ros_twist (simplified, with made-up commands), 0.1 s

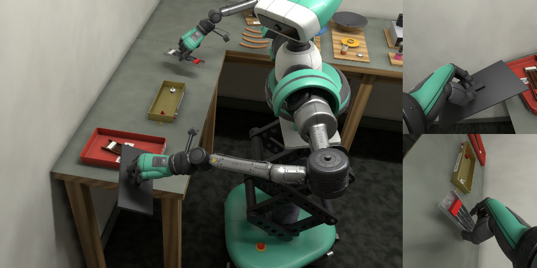R 449 -423 883, 42 -27 -87, 53 85 -1, 26, tips 15 19 124, 15 74 125, 6 45 63, -10 42 56, -22 42 51. L 550 356 942, 47 -22 -86, -88 -11 -46, 11, tips 16 -33 124, 24 -59 125, 6 -59 125, -10 -43 55, -22 -42 50. Base. Camera 385 1202 1850, -1 -75 -66, -100 -1 3

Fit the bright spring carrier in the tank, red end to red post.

right_twist: {linear: {x: 0.033, y: 0.131, z: 0.003}, angular: {x: 0.00, y: 0.07, z: -0.64}}
right_gripper: {position: 0.011}
right_thumb: {thumb_x: 0.000, thumb_y: 0.000, thumb_z: 0.000}
right_index: {index_x: 0.000, index_y: 0.000, index_z: 0.000}
right_middle: {middle_x: 0.000, middle_y: 0.000, middle_z: 0.000}
right_ring: {ring_x: 0.000, ring_y: 0.000, ring_z: 0.000}
right_little: {little_x: 0.000, little_y: 0.000, little_z: 0.000}
left_twist: {linear: {x: 0.000, y: 0.000, z: 0.000}, angular: {x: 0.00, y: 0.00, z: 0.00}}
left_gripper: {position: 0.000}
left_thumb: {thumb_x: 0.000, thumb_y: 0.000, thumb_z: 0.000}
left_index: {index_x: 0.000, index_y: 0.000, index_z: 0.000}
left_middle: {middle_x: 0.000, middle_y: 0.000, middle_z: 0.000}
left_ring: {ring_x: 0.000, ring_y: 0.000, ring_z: 0.000}
left_little: {little_x: 0.000, little_y: 0.000, little_z: 0.000}
cmd_vel: {linear: {x: 0.000, y: 0.000}, angular: {z: 0.00}}
